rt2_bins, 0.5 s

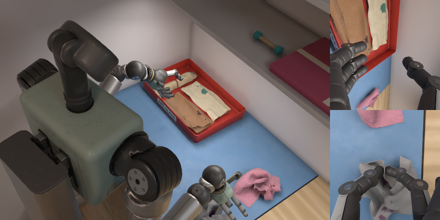R 401 -268 90, 32 -6 -95, -19 -98 0, 0, tips 0 -11 145, 23 93 137, 0 7 144, -23 93 137. L 635 200 219, 72 -26 -65, 61 -22 76, 59, tips 0 39 145, 23 -37 147, 0 -38 147, -23 -38 147. Base. Camera -284 -606 1349, 50 47 -73, 69 -73 1

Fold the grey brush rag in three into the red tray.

0 139 139 162 122 100 128 255 128 128 128 128 128 128 128 128 128 128 128 128 128 128 128 128 128 128 134 128 128 128 128 128 128 128 128 128 128 128 128 128 128 128
